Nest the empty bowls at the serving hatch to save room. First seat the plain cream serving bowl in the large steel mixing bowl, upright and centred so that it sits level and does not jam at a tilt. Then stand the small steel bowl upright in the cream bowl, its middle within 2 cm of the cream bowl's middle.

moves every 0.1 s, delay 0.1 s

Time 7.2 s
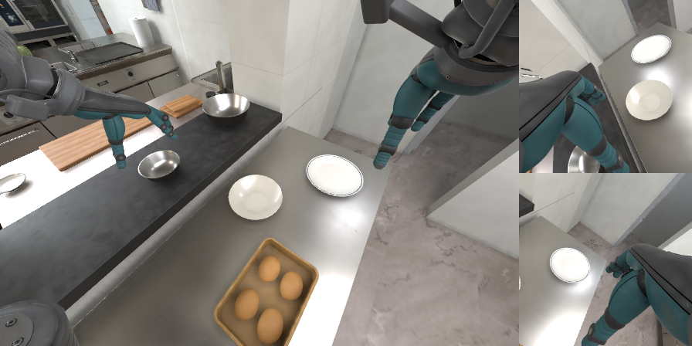C549 R549546303500600500559500581096t515488623i521606624m504606625r487607622e583531213 L441568324500600501440501420096t515512623i521394624m504394625r487393622e356552256 E536549

hold
E490504
E464514
E430528
E400540
E386545
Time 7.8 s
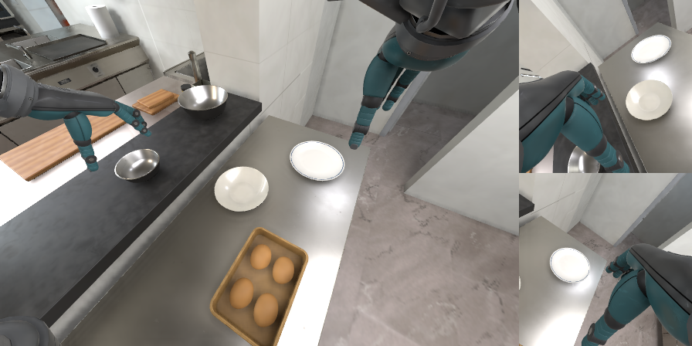C554 R531544313500600500540500592096t515488623i521606624m504606625r487607622e585529232 L421566310500600501459501409096t515512623i521394624m504394625r487393622e353550225 E524554

E392543
E417533
hold
hold
hold
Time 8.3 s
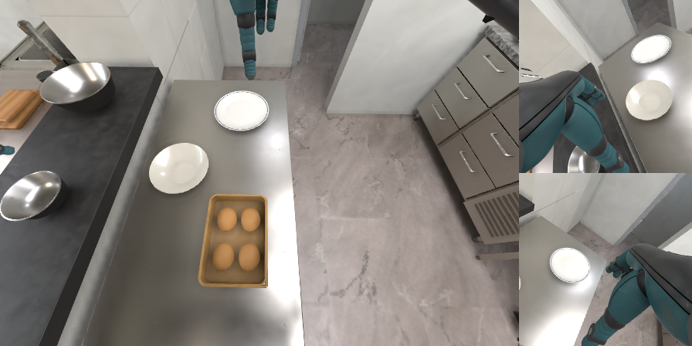C563 R495541321500600500500500600096t515488623i521606624m504606625r487607622e576526268 L395563274500600501499501400096t515512623i521394624m504394625r487393622e367547169 E500563

hold
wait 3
R500499500 L500499500
R500494500e500494500 L500494500e500494500
R500487500e500487500 L500487500e500486500
R500479500e500480500 L500480500e500480500
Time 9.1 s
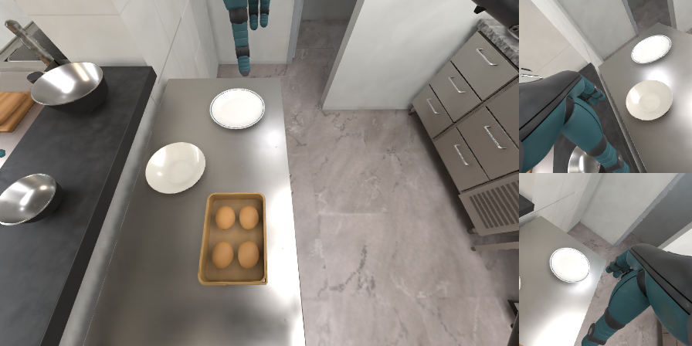C563 R495541321500600500499500600096t515488623i521606624m504606625r487607622e576525268 L395562273500600501499501400096t515512623i521394624m504394625r487393622e367546168 E500563

R500475500e499477499 L500475500e499478502
R500473500e498476499 L500473500e499478502
R500476500e499478500 L500476500e500478501
R500479500e500479500 L500478500e500479500
R499480500e500479500 L500479500e500479500
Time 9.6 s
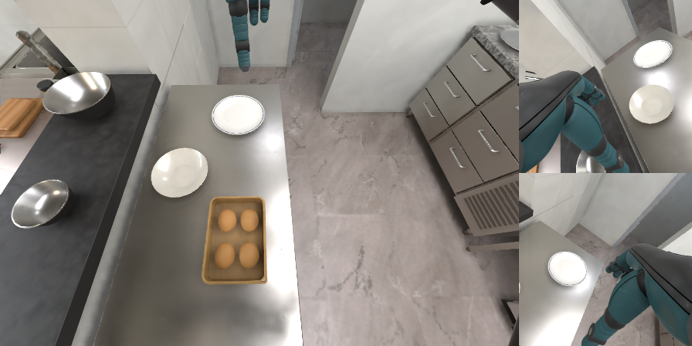C563 R495539321500600500500500600096t515488623i521606624m504606625r487607622e576524268 L395561273500600501499501400096t515512623i521394624m504394625r487393622e367546169 E500563

R499479500e500479500 L500479500e500479500
R500478500e500478500 L500479500e500479500
R500479500e500478500 L500479500e500478500
R500479500e500478500 L500478500e500478500
R500479500e500479500 L500479500e500478500
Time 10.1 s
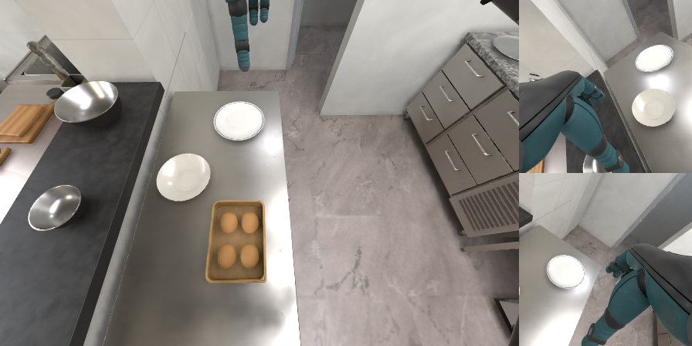C563 R495539321500600500500500600096t515488623i521606624m504606625r487607622e575524268 L395561273500600501500501400096t515512623i521394624m504394625r487393622e367546169 E500563

R500481500e501480501 L500481500e500479499
R500486500e503482501 L500487500e501480497
L500493500
hold
L500500500
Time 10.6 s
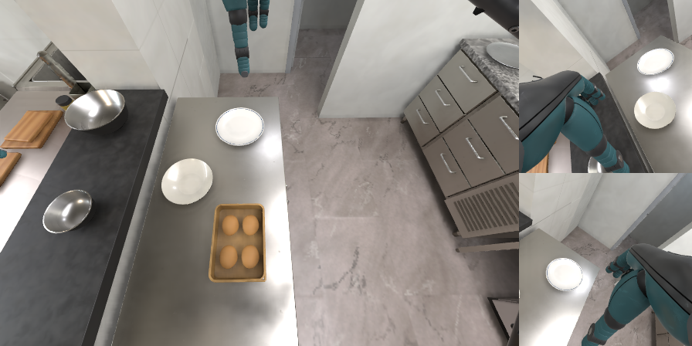C563 R495542321500600500499500600096t515488623i521606624m504606625r487607622e576526268 L395563273500600501500501400096t515512623i521394624m504394625r487393622e367547168 E500563

hold
hold
hold
B502500503
B507500508
B512500515
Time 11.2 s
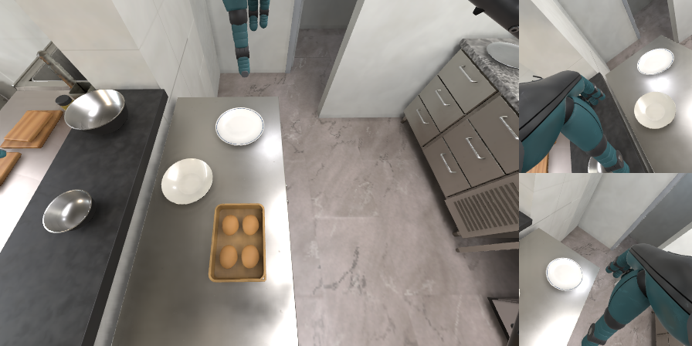C563 R495541321500600500499500600096t515488623i521606624m504606625r487607622e576526269 L395563273500600500499500400096t515512623i521394624m504394625r487393622e367547168 E500563

B518500522
B524500529
B529499535
B534498540
B540497546
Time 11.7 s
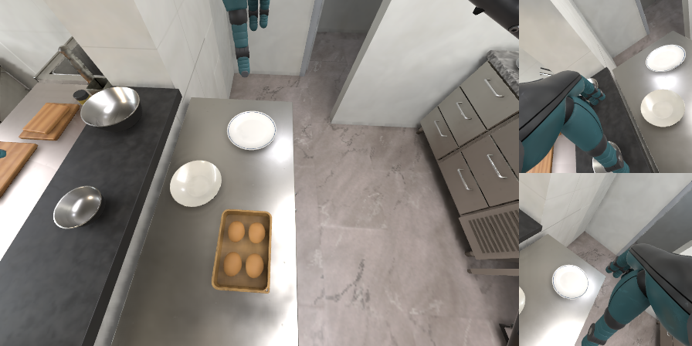C563 R495541321500600500499500600096t515488623i521606624m504606625r487607622e575526271 L395563273500600501499501400096t515512623i521394624m504394625r487393622e368547168 E500563

B546495551
B551493556
B555490561
B559487565
B562483568
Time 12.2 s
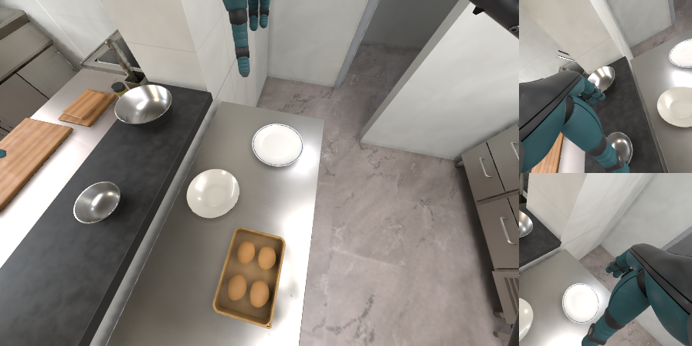C563 R495541321500600500499500600096t515488623i521606624m504606625r487607622e575526273 L395563273500600501499501400096t515512623i521394624m504394625r487393622e369547168 E500563

B565479571
B567474574
B568470576
B568466576
B567462577
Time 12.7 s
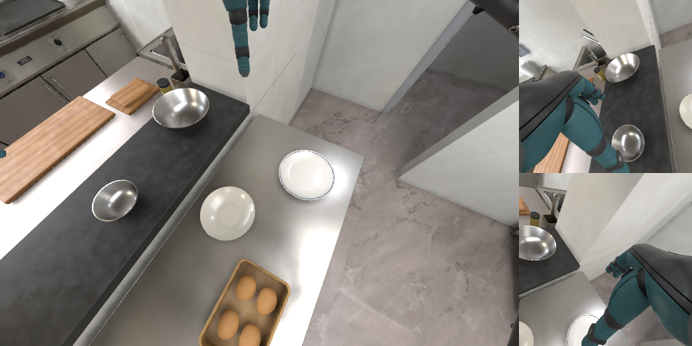C563 R495541321500600500500500600096t515488623i521606624m504606625r487607622e576526268 L395563273500600501499501400096t515512623i521394624m504394625r487393622e367547168 E500563

B564457577
B561454577
B557453575
B553452574
B548450571
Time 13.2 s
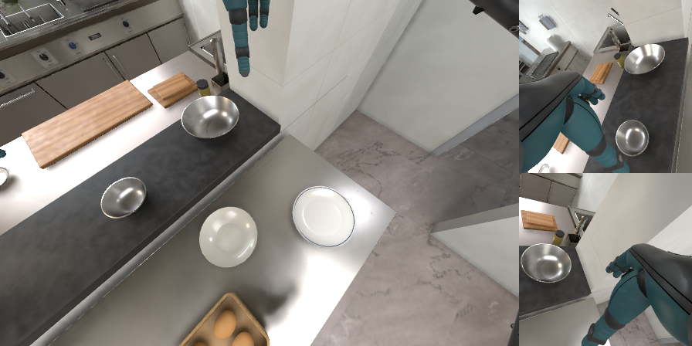C563 R495541321500600500500500600096t515488623i521606624m504606625r487607622e576526273 L395563273500600501499501400096t515512623i521394624m504394625r487393622e371547167 E500563

B543450568
B537452565
B532454561
B528457557
B524460551
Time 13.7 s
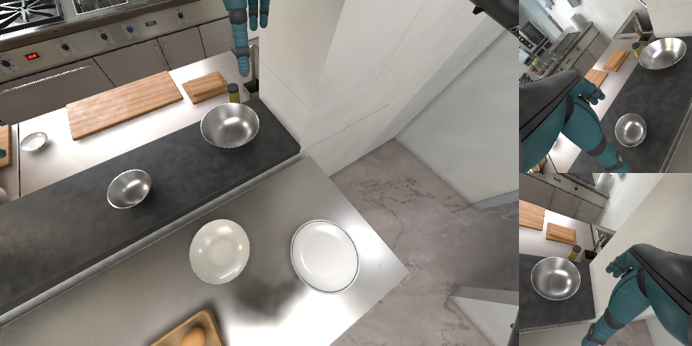C563 R495541321500600500499500600096t515488623i521606624m504606625r487607622e577526271 L395563273500600501500501400096t515512623i521394624m504394625r487393622e370547167 E500563

B519464546
B514469541
B511474535
B509478528
B507483522
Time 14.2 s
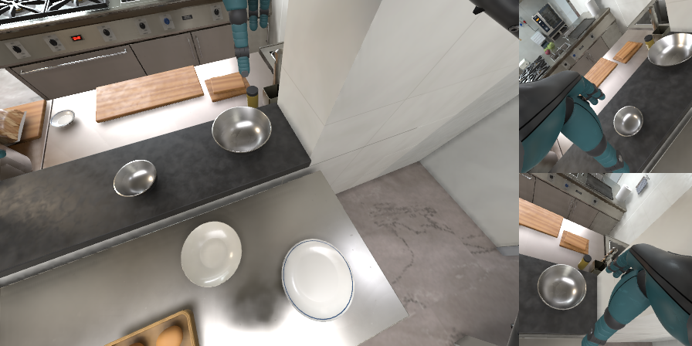C563 R495541321500600500499500600096t515488623i521606624m504606625r487607622e576526268 L395563273500600501500501400096t515512623i521394624m504394625r487393622e367547168 E500563

B505488516
B502493509
hold
hold
hold
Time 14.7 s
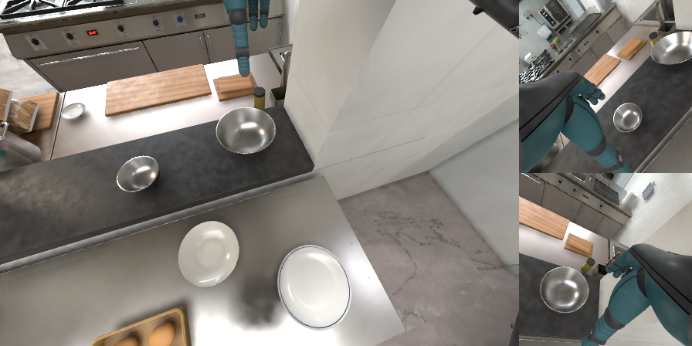C563 R495541321500600500499500600096t515488623i521606624m504606625r487607622e576526268 L395563273500600501499501400096t515512623i521394624m504394625r487393622e367547168 E500563

hold
hold
R499508496500503501500t500510501i500490501m500489500r500489500 L500508504499497499500t500490501i500510501m500511500r500511500
R499518491499507503500t500512501i500488501m500488500r500488500 L499518509497494497500t500489501i500512501m500512500r500512500
R499529486499511505500t500514501i500487500m500488500r500489500 L499529513496490496500t500486501i500513500m500512500r500512500
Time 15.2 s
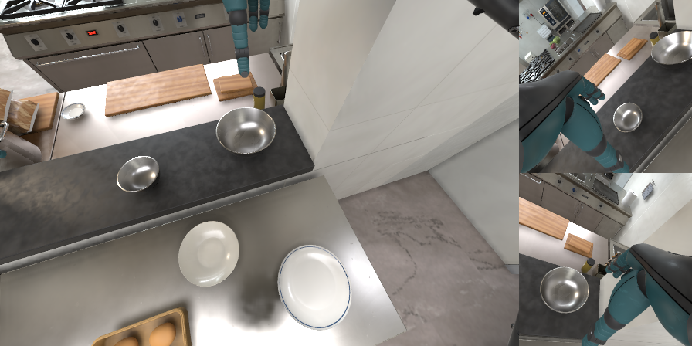C563 R494543320499600500502500600091t515494624i521599626m504600625r488600622e577527269 L395565274501600499502499400091t515506624i521401626m504400625r488400622e367546169 E500563

R498534482499513506500t500512500i500489500m500488500r500488500 L500535516495488495500t500488500i500511500m500512500r500512500
R497540478499515507500t500512500i500488500m500488500r500488500 L501540517495486494500t500488500i500512500m500512500r500512500
R497543477498517507500t500512500i500488500m500488500r500488500 L501542517495485494500t500488500i500512500m500512500r500512500
R496544476498517507500t500511500i500488500m500488500r500488500 L501542514496485494500t500489500i500512500m500512500r500512500
R496544475498517508500t500510500i500495500m500489500r500489500 L502541513496486494500t500490500i500505500m500511500r500511500
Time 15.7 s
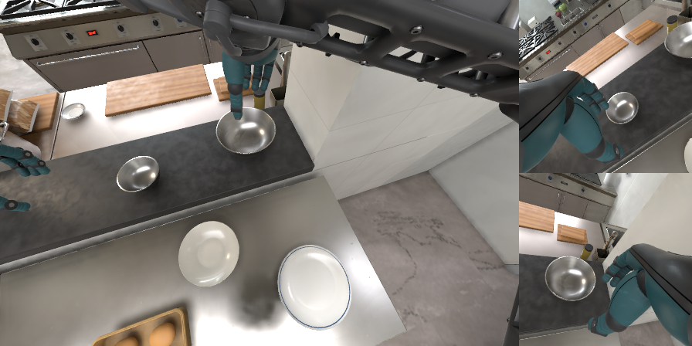C563 R493563310487599500528504596052t515513625i521580625m504581625r488582622e581533271 L396585282512599492525489404053t515487625i521420625m504419625r488419622e365543177 E500563

R497544474498517508500t500502500i500495500m500495500r500495500 L503540511496486494500t500497500i500505500m500505500r500505500
R497544474498518507500t500502500i500497500m500497500r500497500 L504540510497486494500t500498500i500503500m500503500r500503500
R496543474498518507500i500499500 L504538508498486494500t500501500i500501500
R496543473498518508500t500509498i500496499m500496499 L504538507498486494500t500494499i500503499m500503499
R497544473498517508500t500503500i500498500m500499500e492506504 L505538506498487494500t500497500i500501500m500501500
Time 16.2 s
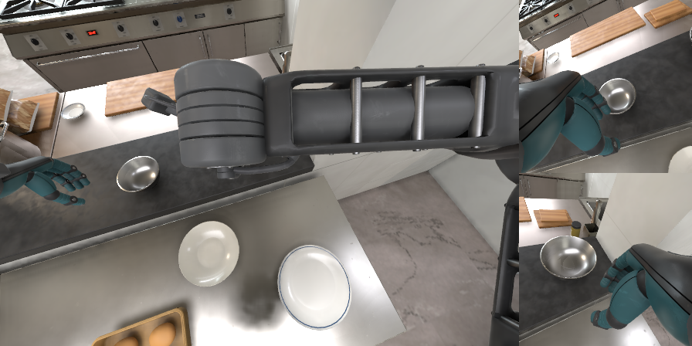C563 R490588295473596504558513581036t515521624i521573625m504572625r488573622e580540275 L398607288527596491548478415038t515480624i521427625m504428625r488427622e362545186 E500563

R497543474498517508500t501508498i500494499m500498499e490500502 L506538504498487494500t500495499i500503500m500501500
R497543474499518507500t500498501i500501501m500501501e486503504 L506537502498487495500t500501500i500500501m500499500
R496544474498518507500m500501500 L507536501498487495500t500501500
R496544474498517508500 L507536499498487494500i500499500
R496543474498517508500i500501500 L508536498499487494500
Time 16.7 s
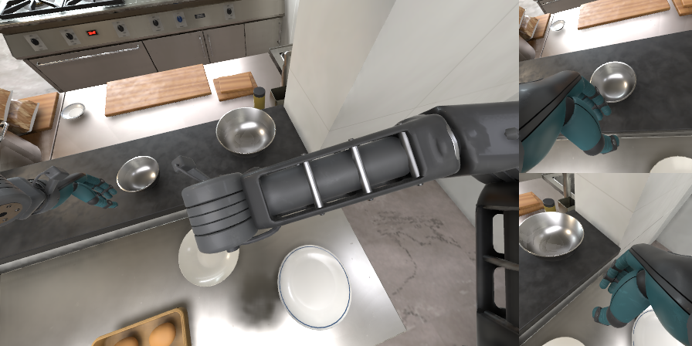C563 R488610282462592512577524559034t515522625i521572626m504572625r488573622e573545278 L402626289539592494563469429035t515478624i521428626m504428625r488427622e359551194 E500563

R497544474499517507500 L508536496499487495500
R497545474499518507500 L509535495499487495500
R497545475498518508500 L510536493499487494500
R497546476498517508500 L511536492499487494500
R497546477499517507500e484542505 L511536490499487494500
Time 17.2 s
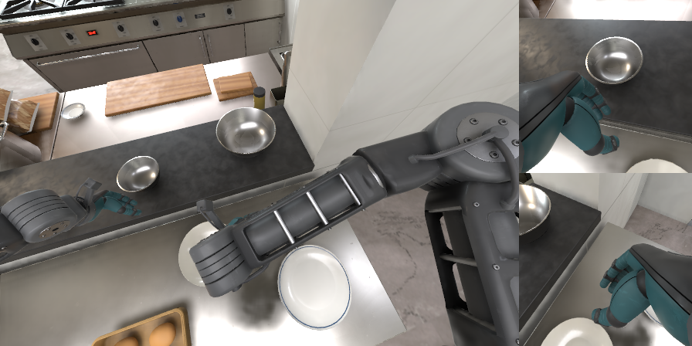C563 R486631270456587521587536535035t515522625i521572626m504572625r488573622e563559282 L407643286548588502573461444035t515478624i521428625m504428625r488427622e358557199 E500563

R496547477499518507500 L512536489499486494500
R496548478498518508500 L513536486499486494500
R497549480498517508500 L514536484499486494500
R499550483499517508500 L515537481499486494500
R498551484499517507500 L515538478499486494500
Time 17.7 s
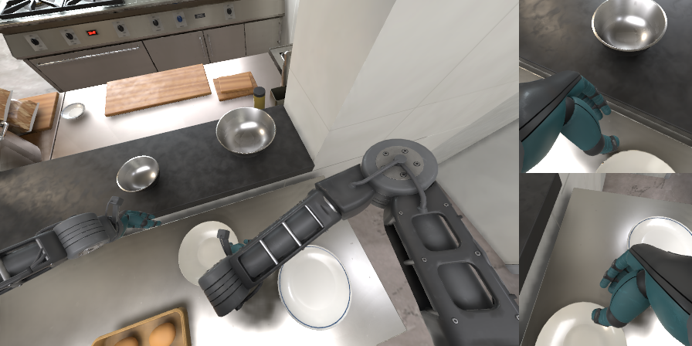C563 R484658259453581535587549504035t515522625i521572626m504572625r488573622e556581282 L415664278556582514580451466035t515478624i521428625m504428625r488427622e357566203 E500563

R499547488499515506500 L515535477498487494500
R499541491499513506500e502537491 L514530478498488495500
R500532495499510505500e506532491 L511523482499490496500
R501524497499507503500e508528491 L508517486499493497500
R500512499 L504509492
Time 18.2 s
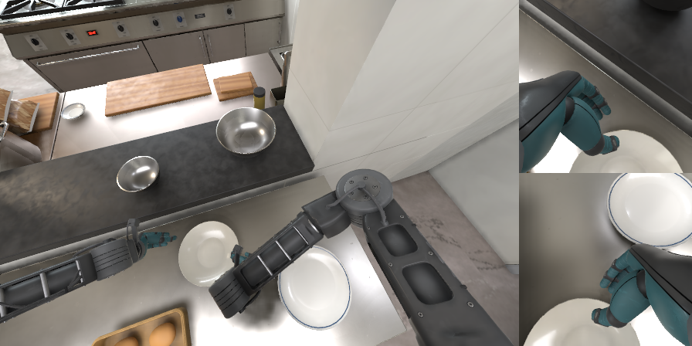C563 R484678255454577544581557485035t515522625i521572626m504572625r488573622e556598277 L421678268559577523580443483035t515478624i521428625m504428625r488427622e357574206 E500563

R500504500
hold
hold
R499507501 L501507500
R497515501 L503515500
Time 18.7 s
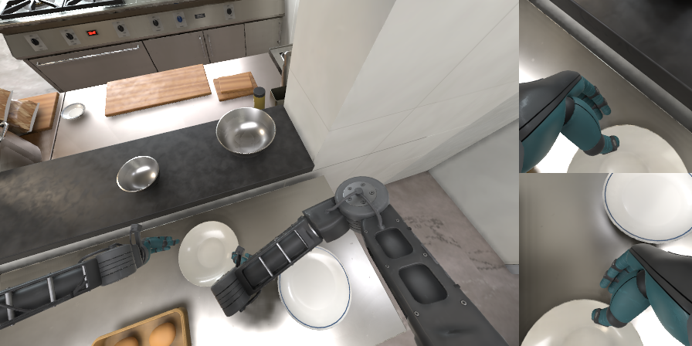C563 R484679255454577544580557484035t515522625i521572626m504572625r488573622e556600276 L422679268559577523580443484035t515478624i521428625m504428625r488427622e357575206 E500563

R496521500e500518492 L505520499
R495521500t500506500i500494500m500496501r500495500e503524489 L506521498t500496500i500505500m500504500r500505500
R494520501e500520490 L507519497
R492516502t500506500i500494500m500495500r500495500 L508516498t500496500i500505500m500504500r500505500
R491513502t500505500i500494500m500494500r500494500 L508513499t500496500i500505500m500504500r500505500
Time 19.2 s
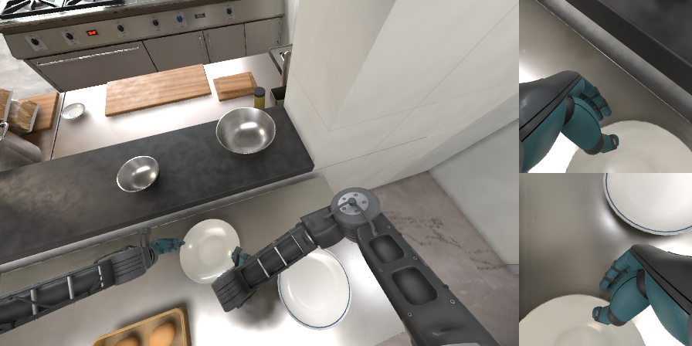C563 R481689256454577544581557484025t515527625i521567626m504568626r488568622e555609272 L425689267560577523580443484028t515475624i521433625m504431625r488432622e358585208 E500563

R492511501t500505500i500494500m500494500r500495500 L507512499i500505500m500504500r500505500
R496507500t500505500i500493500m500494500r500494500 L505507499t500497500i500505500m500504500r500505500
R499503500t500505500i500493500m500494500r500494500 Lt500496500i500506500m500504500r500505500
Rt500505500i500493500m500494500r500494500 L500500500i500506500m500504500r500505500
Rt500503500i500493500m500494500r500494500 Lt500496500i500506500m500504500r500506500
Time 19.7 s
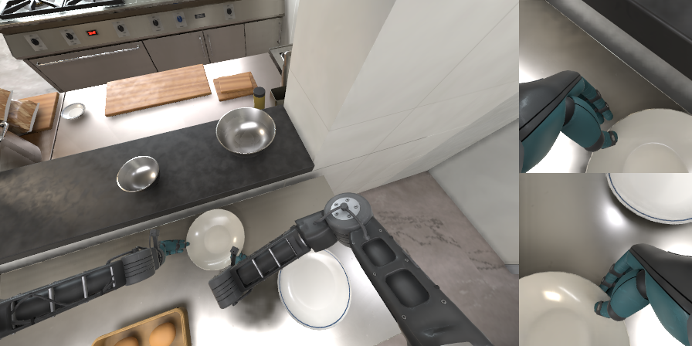C563 R478693256454577544580557484008t515534625i521556626m504558626r488558622e553610271 L427693266559577523580443484014t515469624i521441626m504438625r488440622e359589209 E500563

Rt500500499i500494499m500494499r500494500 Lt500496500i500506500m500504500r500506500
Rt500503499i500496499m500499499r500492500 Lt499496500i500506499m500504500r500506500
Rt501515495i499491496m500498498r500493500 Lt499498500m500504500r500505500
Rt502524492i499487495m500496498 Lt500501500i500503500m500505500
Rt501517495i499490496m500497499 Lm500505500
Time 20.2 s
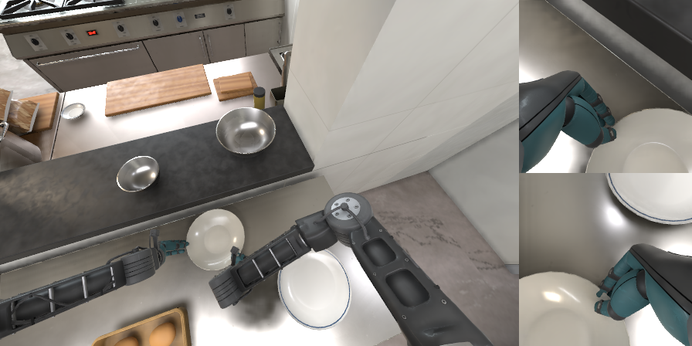C563 R478693256454577544580557484001t516536624i521554626m504552624r487548622e553610271 L427693266560577523580443484005t515467625i521449625m504445625r487449622e359589209 E500563

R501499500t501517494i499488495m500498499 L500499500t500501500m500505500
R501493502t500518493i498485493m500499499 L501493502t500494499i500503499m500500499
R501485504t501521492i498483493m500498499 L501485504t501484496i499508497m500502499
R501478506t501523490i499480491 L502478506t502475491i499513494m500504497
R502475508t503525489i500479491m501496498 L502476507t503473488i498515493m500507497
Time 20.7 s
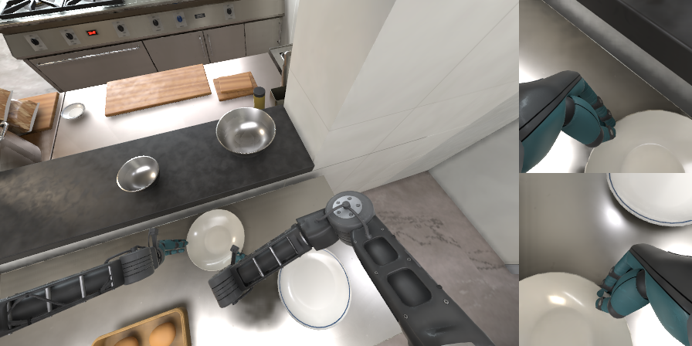C563 R479689257454577544580557484000t515539624i518555626m504551623r488548622e555608273 L428689267559577523580443484000t515461623i521452625m504449624r488449622e359586209 E500563

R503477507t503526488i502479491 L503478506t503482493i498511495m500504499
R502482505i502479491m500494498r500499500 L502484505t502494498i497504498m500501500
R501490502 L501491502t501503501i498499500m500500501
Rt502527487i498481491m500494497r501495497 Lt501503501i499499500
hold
